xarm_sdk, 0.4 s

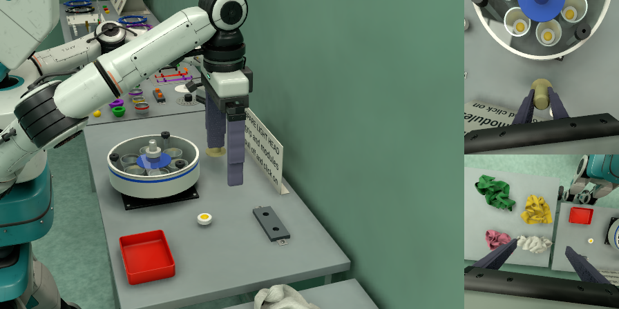R 463 -423 404, 0 0 -100, 0 100 0, 128. L 614 257 88, -1 0 -100, -47 89 1, 33. Camera 246 -1251 866, 24 85 -47, 96 -27 0
right.set_servo_cartesian([462.9, -423.3, 403.7, 180.0, 0.1, 179.9])
right.set_gripper_position(850)
left.set_servo_cartesian([614.2, 257.2, 88.5, 179.7, -0.8, -152.3])
left.set_gripper_position(220)

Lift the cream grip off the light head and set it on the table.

right.set_servo_cartesian([462.5, -423.4, 403.8, 180.0, 0.1, 180.0])
left.set_servo_cartesian([616.3, 258.0, 42.4, 179.7, -0.3, -151.0])
left.set_gripper_position(147)
